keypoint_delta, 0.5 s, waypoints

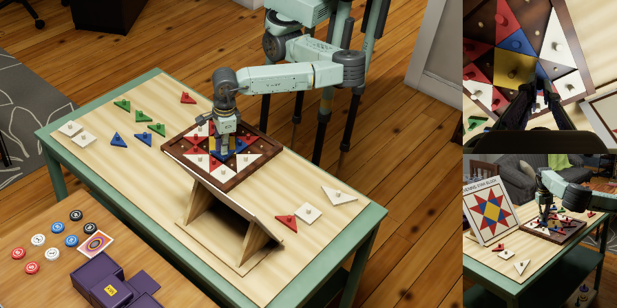R 9 1142 1225, 0 100 0, 30 0 -96, 10. Base. Camera 2038, 2 69 72, 100 -3 0

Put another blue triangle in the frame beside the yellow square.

R500509499503501491496501508 B500500500
